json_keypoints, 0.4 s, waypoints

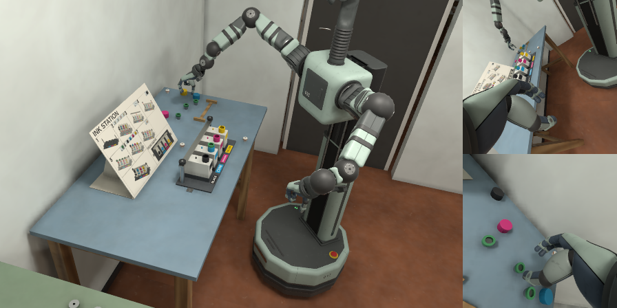R 486 -531 933, 0 0 -100, 71 -70 0, 42, tips 13 12 104, 20 67 106, 6 66 105, -8 34 55. L 454 428 1012, 0 0 -100, 0 100 0, 39, tips 13 -14 105, 20 -65 105, 5 -65 105, -8 -34 56. Base. Camera 1070 1144 1864, -37 -72 -59, -91 41 7
{"right": {"points": [487.0, -530.9, 1052.9, 464.5, -509.4, 933.0, 508.4, -552.8, 932.8], "thumb": [12.6, 12.3, 104.2], "index": [20.2, 66.8, 105.6], "middle": [5.7, 66.5, 105.0], "ring": [-8.4, 33.7, 55.0]}, "left": {"points": [453.3, 427.5, 1131.6, 453.7, 457.0, 1011.6, 453.5, 398.4, 1011.5], "thumb": [13.2, -13.8, 104.7], "index": [19.7, -65.0, 105.3], "middle": [5.3, -65.0, 105.1], "ring": [-8.2, -33.6, 55.6]}, "base": [0.0, 0.0, 0.000]}

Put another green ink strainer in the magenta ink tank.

{"right": {"points": [483.0, -555.1, 1015.5, 461.9, -532.9, 895.4, 505.8, -576.7, 895.6], "thumb": [12.8, 12.1, 104.2], "index": [20.2, 67.0, 105.6], "ring": [-8.4, 33.7, 55.1]}, "left": {"points": [452.9, 427.6, 1131.5, 453.8, 456.9, 1011.6, 453.5, 398.7, 1011.5], "thumb": [14.4, -12.8, 103.9], "index": [19.7, -65.5, 105.3], "middle": [5.1, -65.1, 105.2], "ring": [-8.2, -33.6, 55.7]}, "base": [0.0, -0.1, 0.000]}
